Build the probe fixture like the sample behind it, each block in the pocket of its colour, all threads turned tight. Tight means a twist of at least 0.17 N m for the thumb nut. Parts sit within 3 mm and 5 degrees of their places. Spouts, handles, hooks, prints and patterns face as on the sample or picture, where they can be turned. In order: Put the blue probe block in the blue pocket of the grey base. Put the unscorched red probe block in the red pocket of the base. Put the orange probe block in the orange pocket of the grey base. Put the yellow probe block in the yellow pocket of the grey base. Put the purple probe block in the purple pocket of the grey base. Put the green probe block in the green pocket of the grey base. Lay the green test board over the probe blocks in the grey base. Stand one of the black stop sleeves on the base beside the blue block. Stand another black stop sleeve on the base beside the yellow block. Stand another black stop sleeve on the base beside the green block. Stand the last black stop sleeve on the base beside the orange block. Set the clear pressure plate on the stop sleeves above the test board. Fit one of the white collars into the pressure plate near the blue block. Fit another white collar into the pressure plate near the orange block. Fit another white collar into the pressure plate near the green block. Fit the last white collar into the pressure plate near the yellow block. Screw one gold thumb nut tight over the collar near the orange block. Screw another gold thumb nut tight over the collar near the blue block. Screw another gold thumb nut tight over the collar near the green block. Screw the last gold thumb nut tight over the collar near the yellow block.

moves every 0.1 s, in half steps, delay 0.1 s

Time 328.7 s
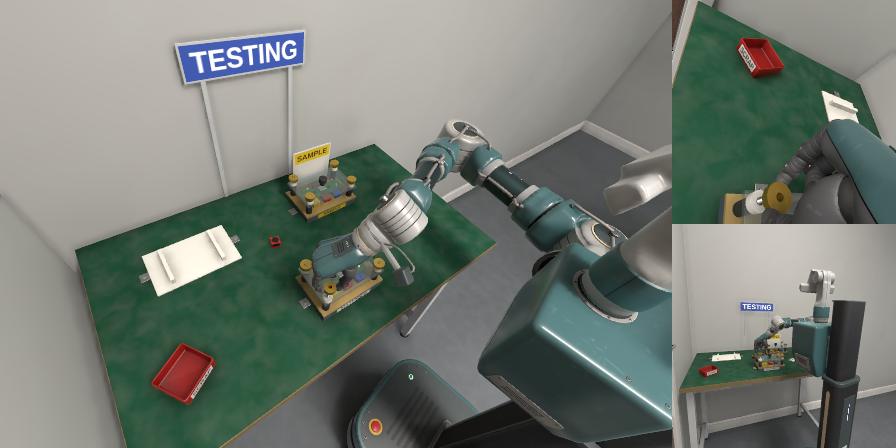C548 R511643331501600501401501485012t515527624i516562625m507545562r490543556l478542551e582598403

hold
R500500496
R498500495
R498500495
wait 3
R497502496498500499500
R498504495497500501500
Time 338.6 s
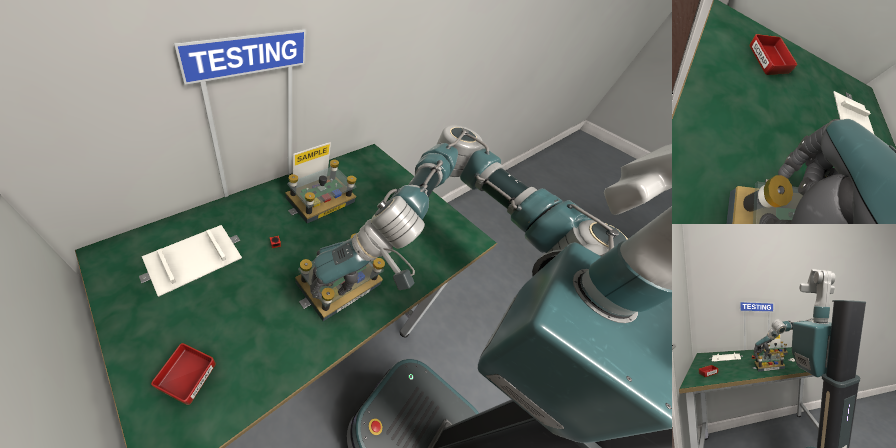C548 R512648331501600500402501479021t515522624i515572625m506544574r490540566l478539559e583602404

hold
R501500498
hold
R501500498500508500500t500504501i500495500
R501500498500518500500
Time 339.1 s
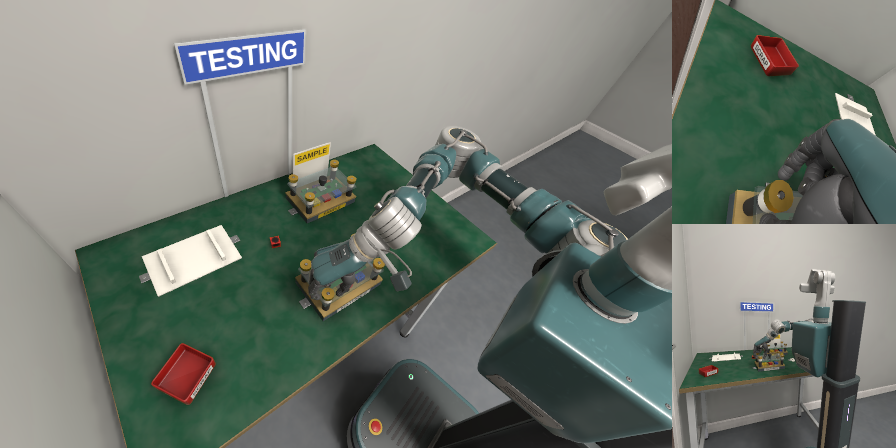C548 R511648331501600500402501479021t515522624i515572626m506544574r490540566l478539559e583602404

R501500498502522501500t500504500i500494500
R499500497502514501500t500506500i500494500
R499500497502508501500t500506500i500499500
R501500498500510500500t500502500
R501500498500518500500t501515495i502482494m500499499r500500499l501500499
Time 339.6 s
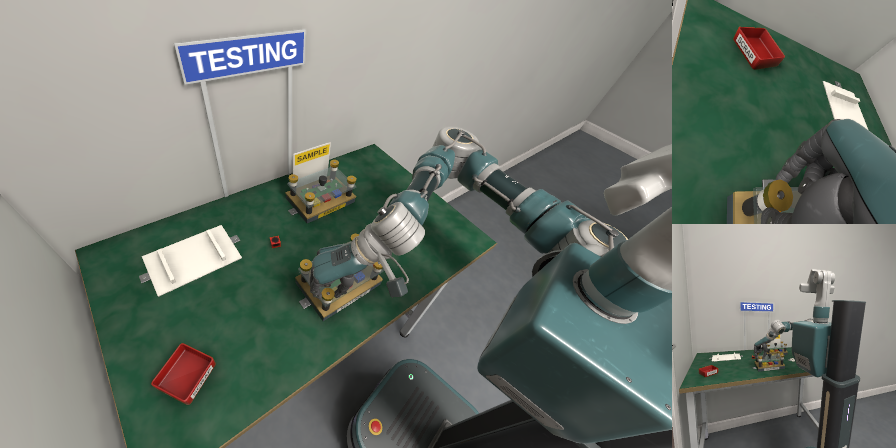C548 R511648331501600500400501491012t515528625i515566626m506544574r490540566l478539559e581602403

R499500497500528500500t503530487i505466485m500500497r500500497l501500497
R499500497501536498500t506541479i509457476
R501500498501540498500t506541479m500500497r500500497l501500497
R501500498502542501500t508541479m500500497r500500497l501500498e469492478
R501498498502542501500m500500497l500500498
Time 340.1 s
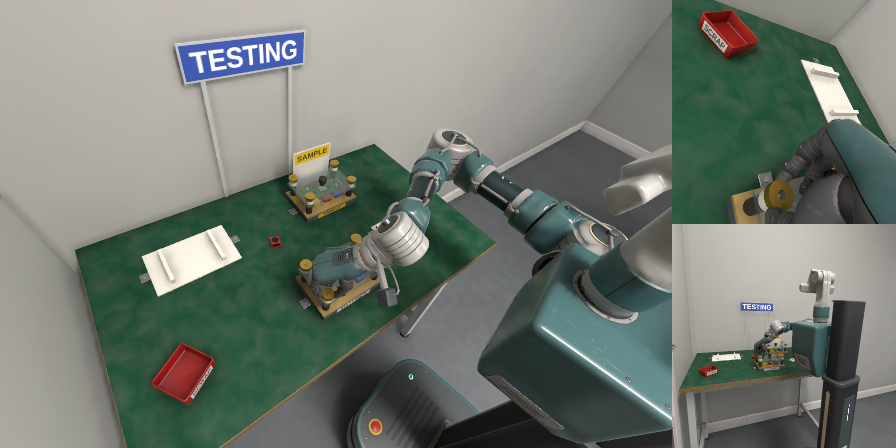C548 R511649331501600500401501516009t512531624i516564625m507544571r490540563l479539556e576602400

R500498500500542500500m500500497r500500497l500500498
R500500500501542498500
R502500501501542498500t511540479m500500497r500501497l500501498
R503500499501542498500
R503498499500536500500t513541478i508459477m500500497l500501498
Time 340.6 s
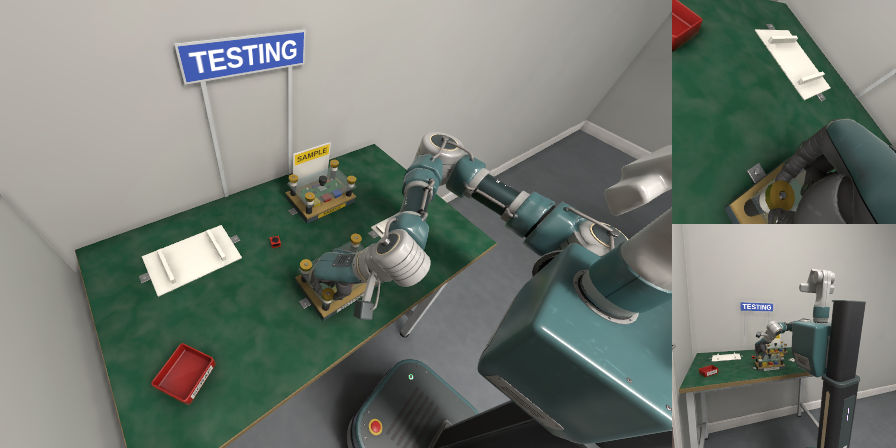C548 R511649331501600500413500549008t510531624i516564625m507544567r490540559l479539553e568602393

R503498499502526501500t514540479m500500497r499501498l500501499e484462484
R503498502501518498500e488452484
R503498502501516498500t516540479m500501499r500501499l500501499e492458489
R503500502501516498500e493478492
R504500500500514500500t517540478r500502499e492480489
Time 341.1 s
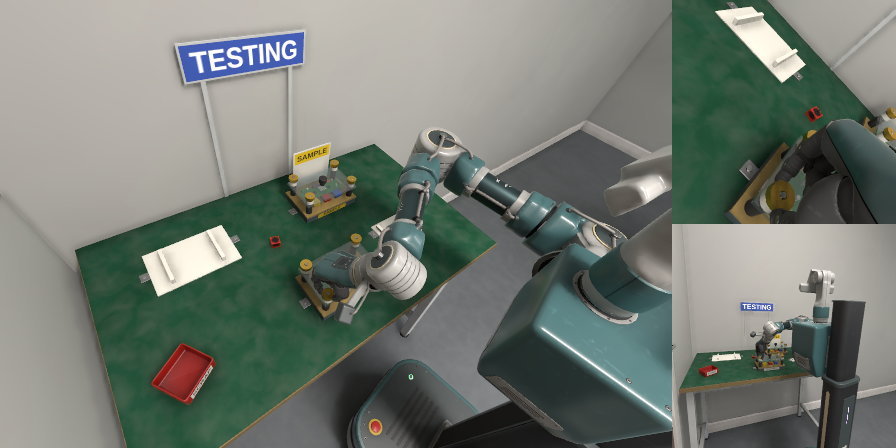C548 R511648331500600500426500567008t508531623i517564625m507544563r490542556l478541551e564596389

R504498500501514498500e492478489
R504500500501514498500e492480489
R501500498500498500500e503506506
Rt517541478
hold
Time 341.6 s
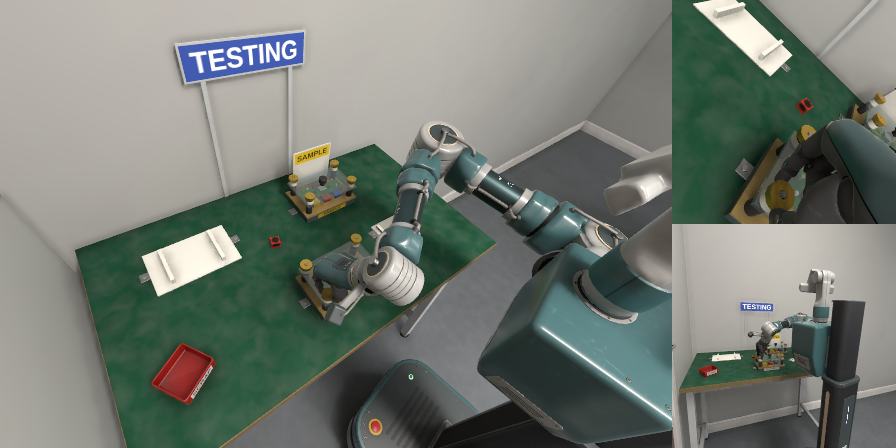C548 R511648331500600501433499574009t509531623i517564625m507545563r490543556l478542551e562592387

hold
Rt517541478i507460478
Rt513531487i504469486
R501498498500500500500t504509498i500491498
Rt500499500i500501500
R503500499500500500500t500499500i500501500
R503500499500500500500t501499500i500502500
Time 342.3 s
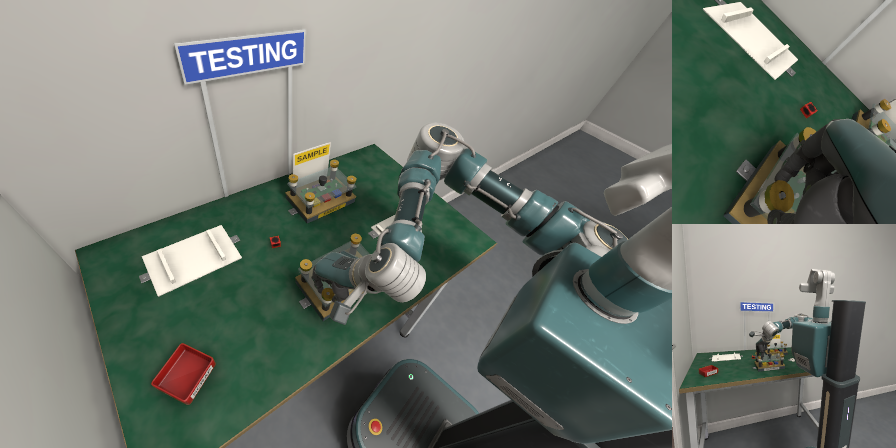C548 R511648331500600501429499571012t509528624i517565626m507545563r490543556l478542551e563593388

Rt501499500i500502500
Rt502493500i500506500m500499502r500499502l500499501
Rt504487500i499513499m500499506r500498504l500499503
Rt504485500i499516499r500496505l501498506
R499498497i499510500m500500506r500498506
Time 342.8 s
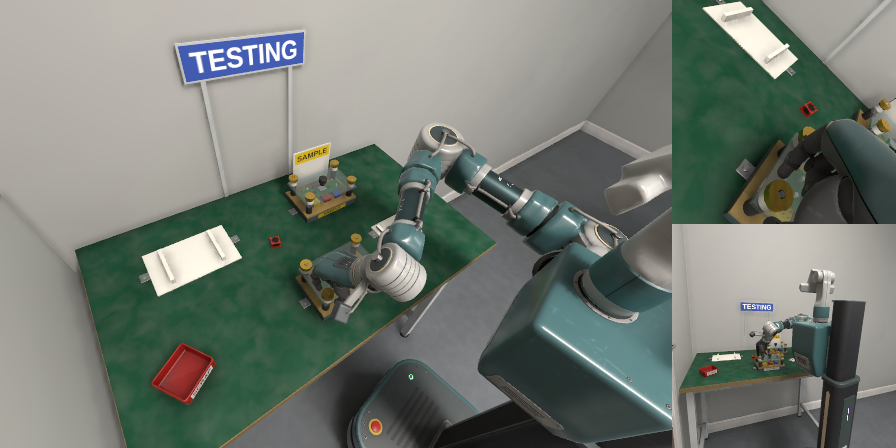C548 R511648331500600500429500571026t513519624i516576625m507544567r490542559l478540553e563593388

R499494497i499503500m500500506r500500504l500500502
R502478497t501499500r500501503l500500502e504466497
R503458495r500500502e506444494
R505436491r500500502e509428491
R512424484r500500502l500500502e512420486
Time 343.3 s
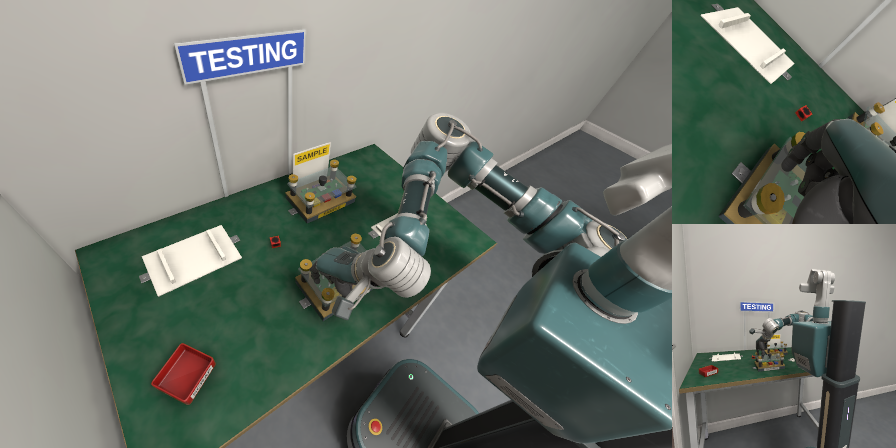C548 R511643331500600500429499571036t515512624i515582625m507544574r490540564l478539558e564587387

R523418467e513402473
R536420449e512398458
R544432433e513394443
R548448431l501500500e518394435
R543468439e519410437
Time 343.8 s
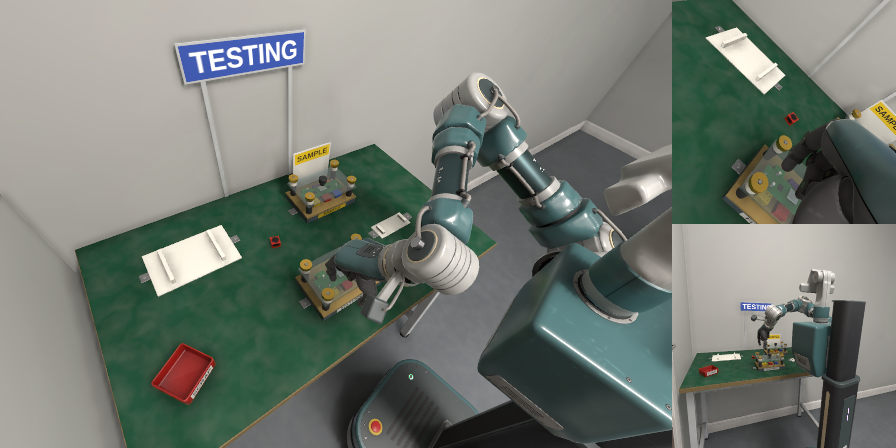C548 R517625322499600500429499571036t515512624i515582625m507544574r490540566l478539559e567564379

R532482456e517438452
R515494477e509470475
R505498491
R501500498
hold
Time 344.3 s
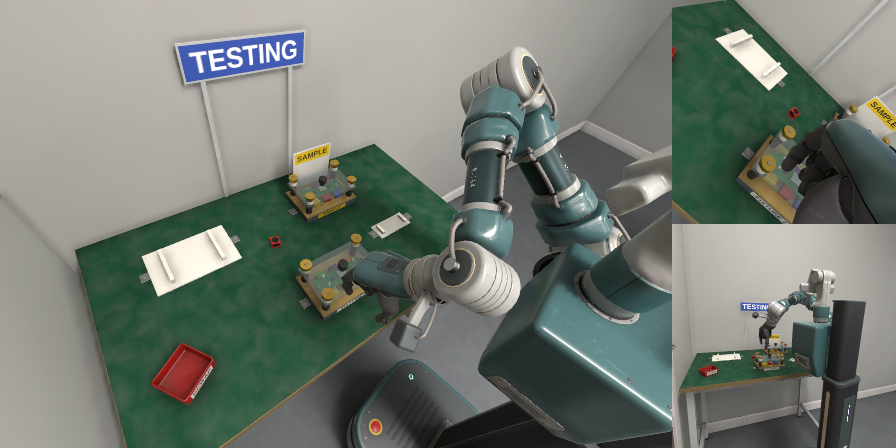C548 R524621312499600501430499571036t515512624i515582625m507544574r490540566l479539559e570549369

hold
hold
hold
hold
hold
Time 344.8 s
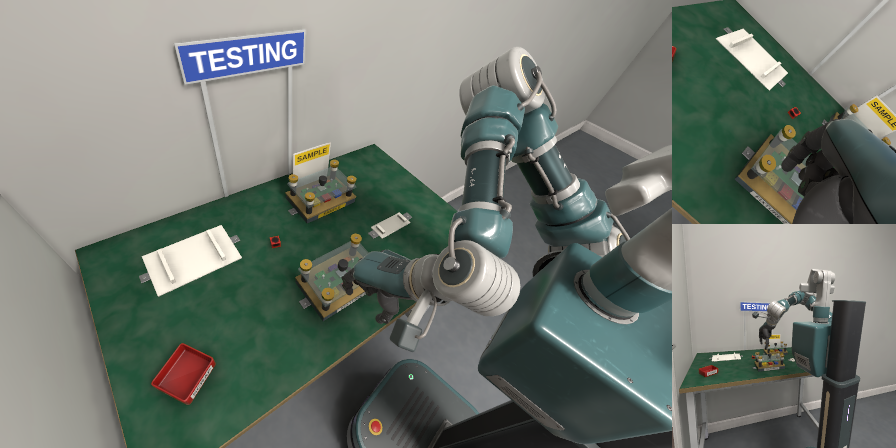C548 R524621313500600500430499571036t515512624i515582625m507544574r490540566l479539559e570549369

hold
hold
hold
hold
hold
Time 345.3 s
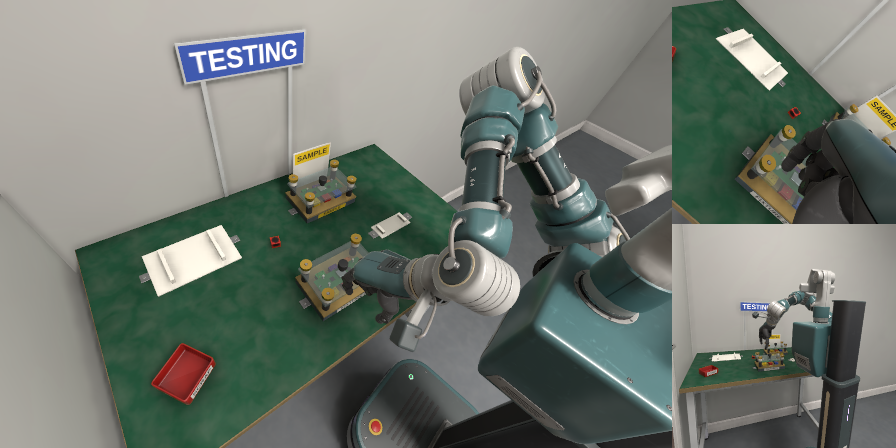C548 R524621313500600500430499571036t515512624i515582625m507544574r490540566l479539559e570549369

done
